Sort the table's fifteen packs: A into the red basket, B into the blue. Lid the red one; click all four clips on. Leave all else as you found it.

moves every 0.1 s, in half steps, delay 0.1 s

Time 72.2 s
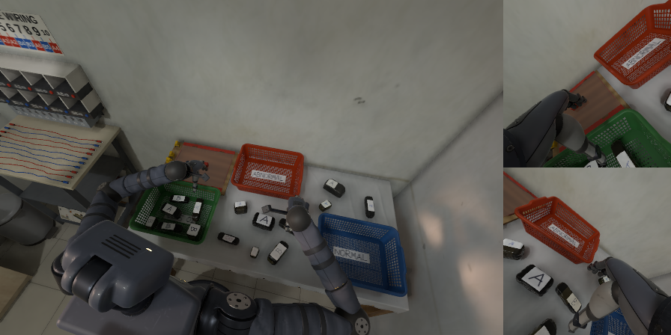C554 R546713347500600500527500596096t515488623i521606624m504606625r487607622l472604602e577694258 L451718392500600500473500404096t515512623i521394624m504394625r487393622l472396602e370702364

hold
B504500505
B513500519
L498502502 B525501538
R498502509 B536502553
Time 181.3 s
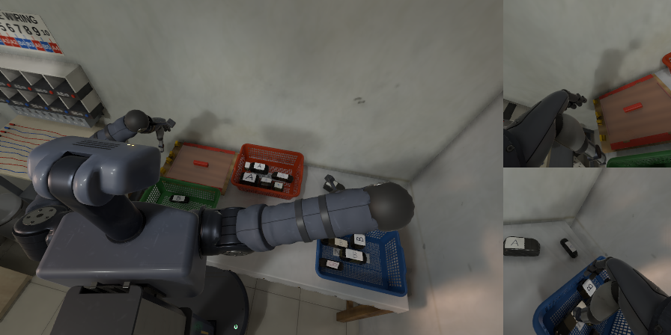C554 R604716348502600504599498516064t514507624i524587625m507586625r490541565l479539559e570600299 L417682418500600500500500400096t515512623i521394624m504394625r487393622l472396602e347666369

R585526550514518489500
R588528554516518489500
R591528555516520489500
R591528555516520487500
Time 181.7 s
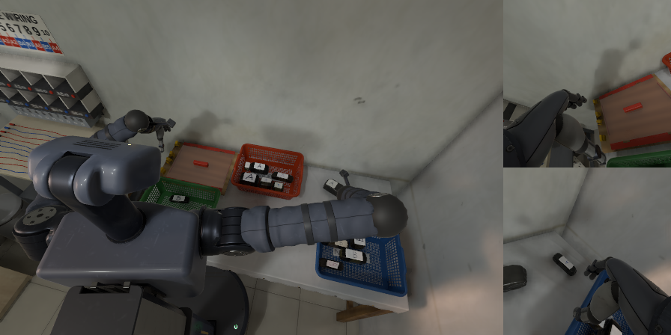C554 R623722360510599513599490502065t514507624i524587625m507587625r490541565l479539559e576615301 L417682418500600500500500400096t515512623i521394624m504394625r487393622l472396602e347666369

R588528554515518485500
R579534549512516487500
R570538543510514490500
R551544531508510490500
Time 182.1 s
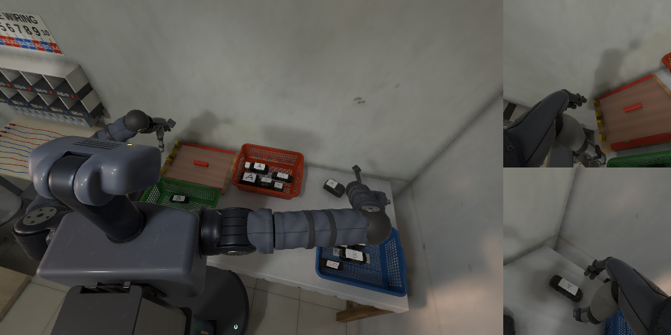C554 R641729371520596520598483488065t514507624i524587625m507587625r490541565l479539559e580637304 L417682418500600500500500400096t515512623i521394624m504394625r487393622l472396602e347666369

R533548520505506493500
R517542513
R507532507
R502516502
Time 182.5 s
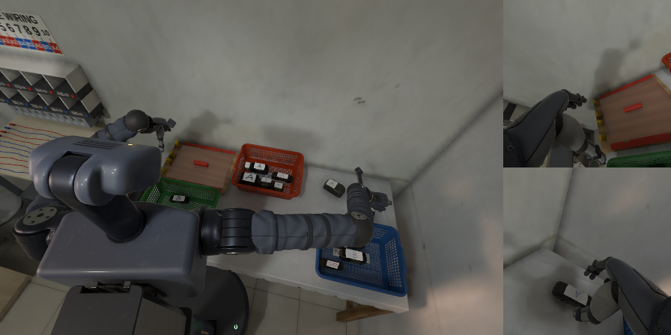C554 R648738375523595522597480484065t514507624i524587625m507587625r490541565l479539559e578654309 L417682418500600500500500400096t515512623i521394624m504394625r487393622l472396602e347666369

hold
hold
hold
hold
R503518504500508500500t501506500i500495500m500495500
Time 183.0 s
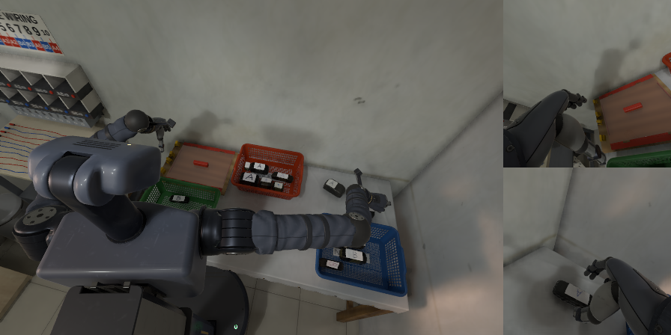C554 R648740375524595522596479484065t514507624i524587625m507587625r490541565l479539559e577657309 L417682418500600500500500400096t515512623i521394624m504394625r487393622l472396602e347666369

R505536505500514500500
R505546505t500506500i500495500m500495500
R505544505t500505500i500495500m500495500
R502536502t500504500i500495500m500495500
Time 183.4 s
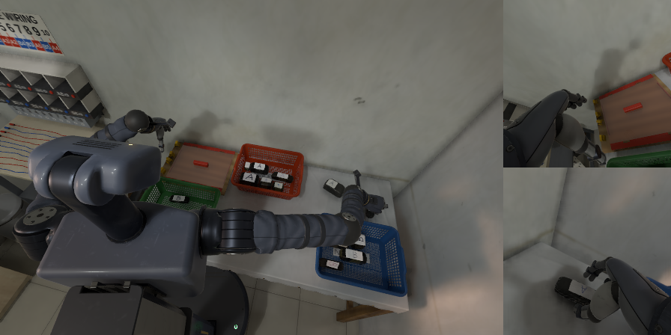C554 R649747376525595520595480478053t515513624i524581625m507581625r490541565l479539559e575665313 L417682419500600500500500400096t515512623i521394624m504394625r487393622l472396602e347666369

R500524500t500504500i500495500m500495500
R500512500t500504500i500495500m500495500
Rt500504500i500495500m500495500
Ri500495500m500495500
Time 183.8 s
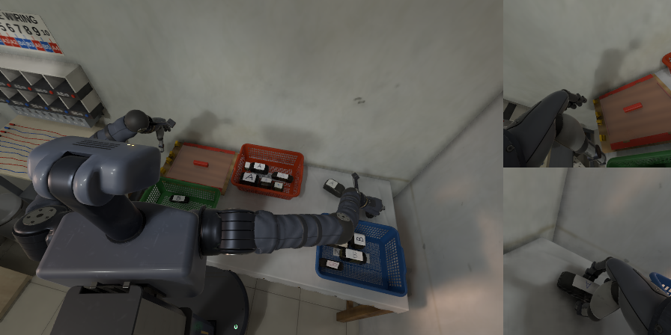C554 R649751376525595521595479478042t515518624i524575625m507575625r490541565l479539559e572670316 L417682418500600500500500400096t515512623i521394624m504394625r487393622l472396602e347666369

Rt500504500i500495500m500495500 L500500500
Ri500495500m500495500
Rt500504500i500495500m500495500
Rt499504500i500495500m500495500
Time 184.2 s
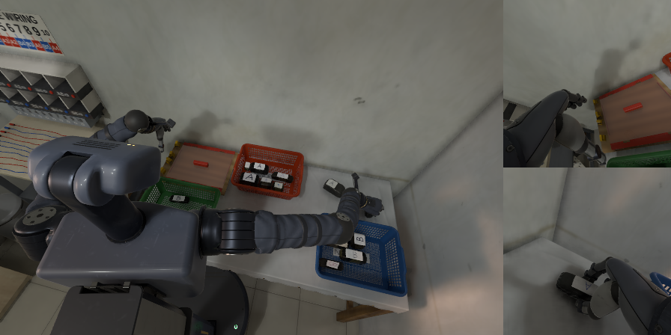C554 R649751376525595521595479478033t516521624i524569626m507569625r490541565l479539559e572670316 L417682418500600500500500400096t515512623i521394624m504394625r487393622l472396602e347666369

Rt500502500i500498500m500499500
Rt500509498i499496498m499497498r500500499l500500499
Rt501516496i499493497m499494497r500500497l501500497
Rt501517496i499492498m499493497
Rt501517496i499491498m500492498r500500497l501501497
Rr500500497l501500497
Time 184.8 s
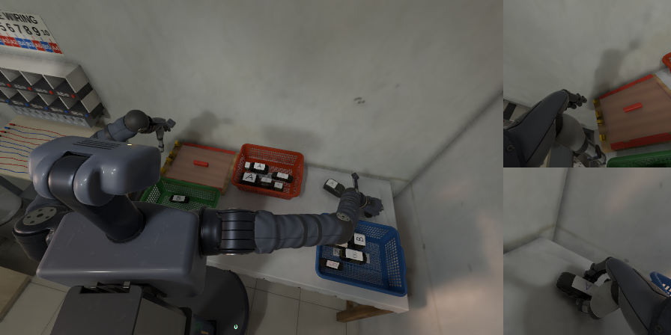C554 R649752376525595521595479478029t516523624i524568625m506567625r490541563l479539557e572670316 L417682418500600500500500400096t515512623i521394624m504394625r487393622l472396602e347666369

Rt500511498i499494499m500495499l500500498
Rr500500497l500500498
Rl500500498
Rr500501497l500501498
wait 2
R500480500r499501499l500501499
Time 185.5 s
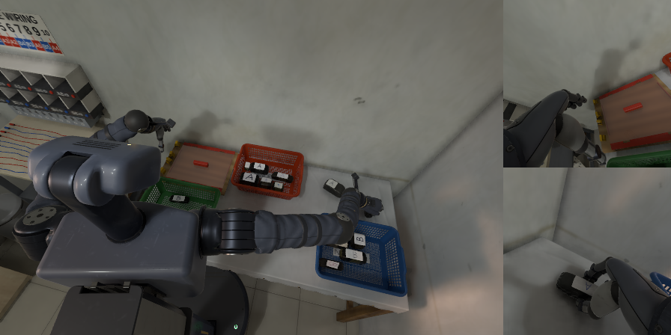C554 R649752376525595521595479478030t515523624i523568625m506567625r491541557l479540552e572670316 L417682418500600500500500400096t515512623i521394624m504394625r487393622l472396602e347666369

R500456500
R502432498t501513497r499501499l500501499
R496420499500498500500r500501499
R484408503500488500500t501514497i499493498m500494498
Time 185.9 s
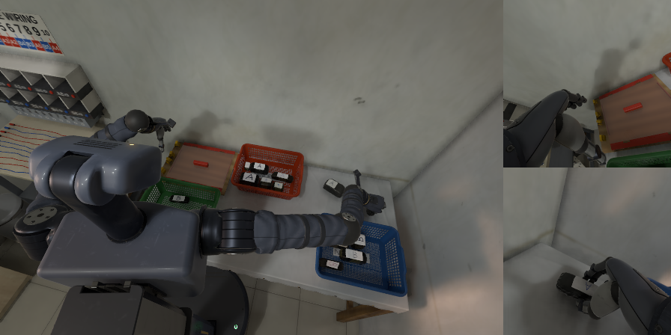C554 R649744376525594521595479478030t515523624i523567625m506567625r490542557l478541551e575663312 L417682418500600500500500400096t515512623i521394624m504394625r487393622l472396602e347666369

R465404509500480500500t501516497i499492498m500493498
R442416516500474500500t501517496i499491498m500492497
R420434520500470500500
R404456521500468502500
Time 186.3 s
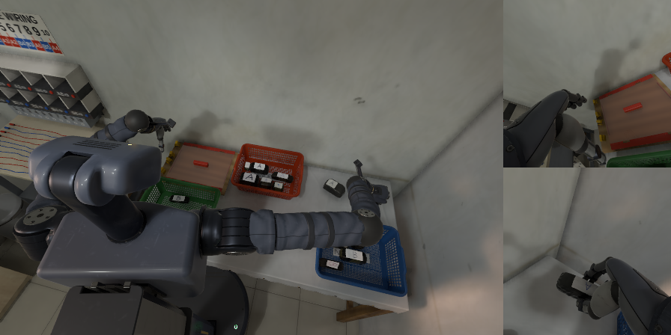C554 R642725378524594524597478490029t515523624i523567625m506567625r490543556l478542551e580642306 L417682418500600500500500400096t515512623i521394624m504394625r487393622l472396602e347666369

R396474523500466502500
R395488525500466502500
R395494527500464502500
R395498527498462502500
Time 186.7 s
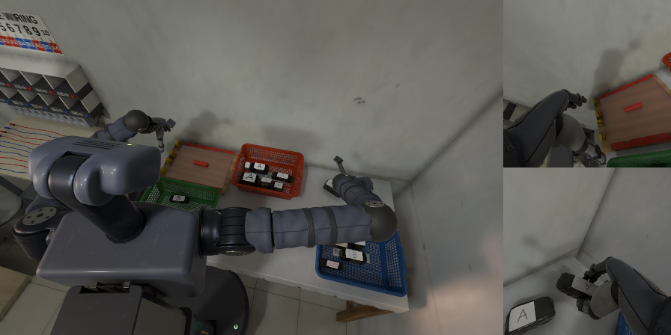C554 R621718383517594529597478514029t515523624i523567626m506567625r490543556l478542551e579628303 L417682418500600500501500400096t515512623i521394624m504394625r487393622l472396602e347666369

R395498525500462502500
R395500525500462500500
R397500525500462500500
R397500527500462502500
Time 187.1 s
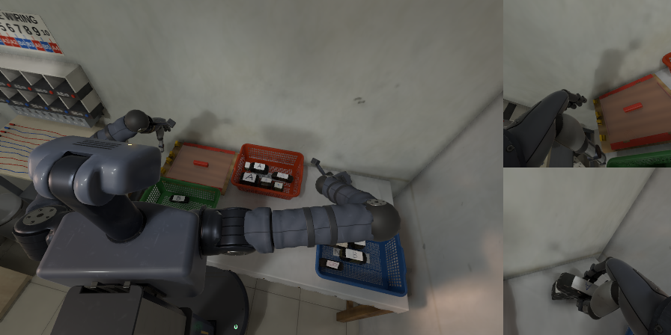C554 R598717389509594532589479540029t515523624i523567626m506567625r490543556l478542551e579626303 L417682418500600500500500400096t515512623i521394624m504394625r487393622l472396602e347666369

R397500527500462502500
R397500527500462500500
R395500527500462500500
R395500527500462502500
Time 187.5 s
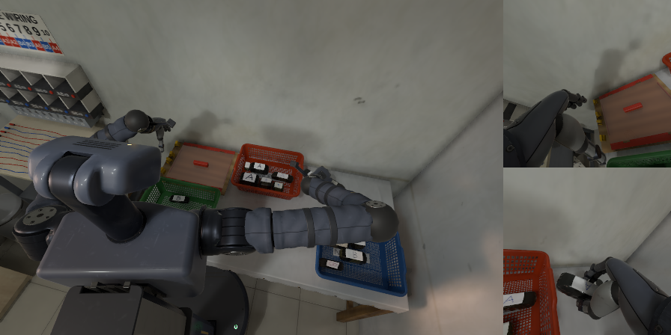C554 R576718395499595533575479563029t515523624i523567626m506567625r490543556l478542551e579629303 L417682418500600500500500400096t515512623i521394624m504394625r487393622l472396602e347666369

R395498527500464502500
R397498527500464500500
R397500527500464500500
R395504527500466502500
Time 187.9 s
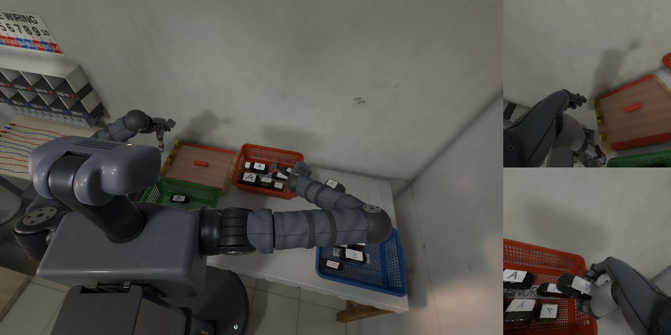C554 R553717400490595531555479581029t515523624i523567626m506567625r490543556l478542551e580637305 L417682418500600500500500400096t515512623i521394624m504394625r487393622l472396602e347666369

R397508527500468502500
R401520526500470502500
R409536522502472500500
R430554516502476500500
